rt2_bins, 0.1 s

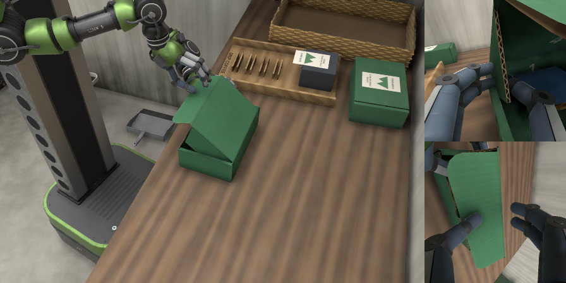R 458 69 1008, 73 13 -67, 66 13 74, 39, tips 0 -27 145, 12 29 147, -12 29 147. L 510 166 912, 100 -3 -4, -4 -98 -21, 0, tips 0 9 144, 12 -9 144, -12 -7 145. Base. Camera 933 -601 1687, -36 56 -74, 84 54 0

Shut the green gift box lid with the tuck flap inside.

0 133 129 123 127 130 128 163 128 128 128 128 128 128 128 128 128 128 128 128 128 128 128 255 128 128 128 128 128 128 128 128 128 128 128 128
